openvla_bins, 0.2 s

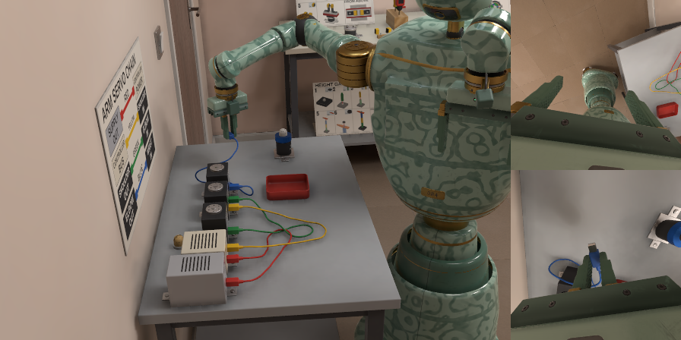R -76 -110 1731, 5 88 48, 86 -28 42, 15. L 398 -34 1040, 6 88 47, -84 -21 51, 110. Base. Camera 829, -6 -88 -47

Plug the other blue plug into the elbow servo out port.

150 140 102 125 102 113 0 128 128 128 128 128 128 255 128 128 128
